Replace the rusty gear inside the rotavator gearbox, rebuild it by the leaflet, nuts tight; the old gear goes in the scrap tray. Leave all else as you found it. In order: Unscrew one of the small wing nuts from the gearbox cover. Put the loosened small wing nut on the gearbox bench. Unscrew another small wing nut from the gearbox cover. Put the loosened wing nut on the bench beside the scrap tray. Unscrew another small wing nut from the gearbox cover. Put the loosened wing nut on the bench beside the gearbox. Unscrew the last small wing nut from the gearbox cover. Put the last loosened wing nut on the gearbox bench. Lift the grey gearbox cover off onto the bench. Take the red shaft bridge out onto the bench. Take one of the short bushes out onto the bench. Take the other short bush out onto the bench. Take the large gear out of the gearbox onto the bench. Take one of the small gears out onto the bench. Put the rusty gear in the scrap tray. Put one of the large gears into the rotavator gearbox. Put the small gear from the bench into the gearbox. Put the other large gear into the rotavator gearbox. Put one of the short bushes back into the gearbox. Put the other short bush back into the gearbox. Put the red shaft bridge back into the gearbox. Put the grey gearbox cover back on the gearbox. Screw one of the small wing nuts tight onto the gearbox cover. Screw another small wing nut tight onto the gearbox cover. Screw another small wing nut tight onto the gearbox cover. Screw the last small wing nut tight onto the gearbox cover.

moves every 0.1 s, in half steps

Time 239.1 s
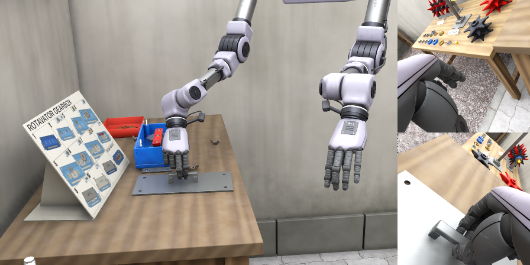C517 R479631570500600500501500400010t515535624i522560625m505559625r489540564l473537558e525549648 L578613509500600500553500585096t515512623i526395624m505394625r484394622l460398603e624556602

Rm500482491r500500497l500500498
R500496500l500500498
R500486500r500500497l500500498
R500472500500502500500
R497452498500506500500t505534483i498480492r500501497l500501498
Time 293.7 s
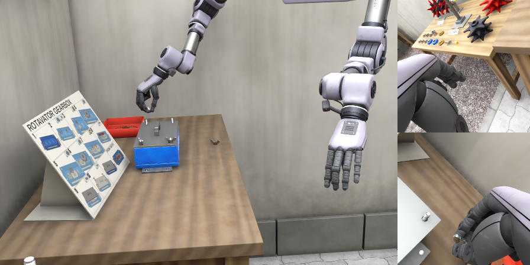C517 R442608686500600501405500469005t515536624i521554625m505559625r488542556l472540551e505515750 L577613509500600500553500585096t515512623i526395624m505394625r484394622l460398603e624556602

R495500452500432500500
R494500439500446500500
R493500434500460500500
R496500443498474499500
R498500463500482500500t501512496i500495498m500493497r500501500
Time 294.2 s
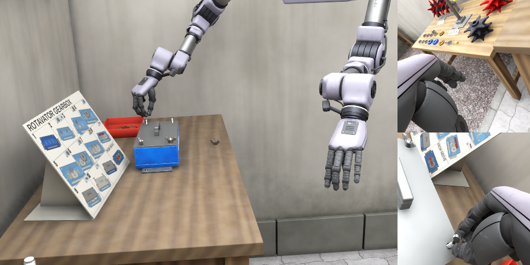C517 R441609672500600500424500435005t515536624i521554625m505559625r488542556l472540551e505522745 L578613508500600500553500585096t515512623i526395624m505394625r484394622l460398603e624556602

R498500484t500511497
R500500496t500510497i500496499m500494498
hold
hold
R500506500
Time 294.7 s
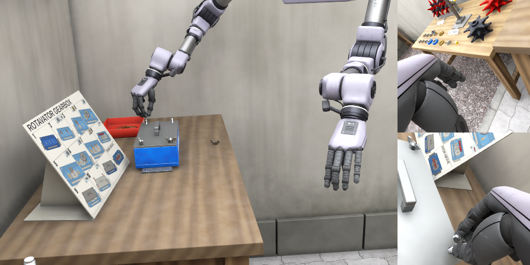C517 R441609670500600501426500433006t514535624i521554625m505559626r488543556l472540551e505524744 L578613509500600500553500585096t515512623i526395624m505394625r484394622l460398603e624556602

R502512501
R502514501
R500512500
R498512499
R500514500
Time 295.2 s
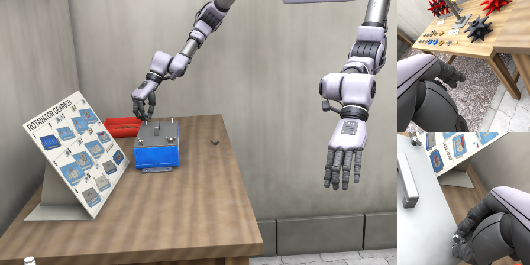C517 R441612670500600501426500433006t514535624i521554625m505559626r488543556l472540551e507528742 L578613509500600500553500585096t515512623i526395624m505394625r484394622l460398603e624556602

R500516500
R500516500
hold
hold
Rt502512496i500496498m500493496
Rt502514496i500495498m500492496
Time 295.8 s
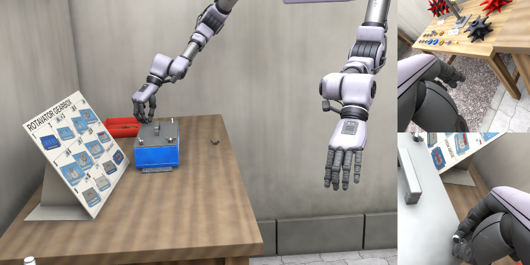C517 R441615670500600501426500433006t514535624i521554625m505559625r488543556l472540551e509531741 L578613509500600500553500585096t515512623i526395624m505394625r484394622l460398603e624556602

R499502502500506500500t502518493i499493497m500490495
R497502501500536500500t503524491i499490496m500488495
R496502500500570500500t503526489i499489495m500487493
R494502498499592502500t503529487i499487494m500485492
R493500500499606502500t504532485i499486494m500483492
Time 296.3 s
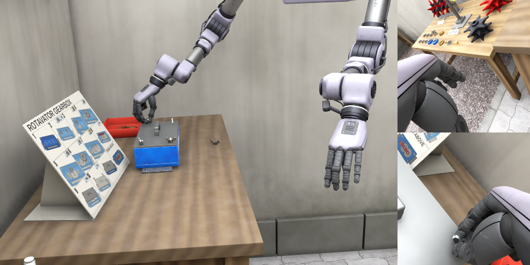C517 R441615670500600500404500471004t515536624i521552624m505558624r488543556l472540551e515539736 L578613509500600500553500585096t515512623i526395624m505394625r484394622l460398603e624556602

R494500501500586500500t502517494i499493498m500492497
R496500502502544501500t501500500i500501500m500500501
Rt501499500m500501500
Ri500502500
Rt500500499i500502500m500501499
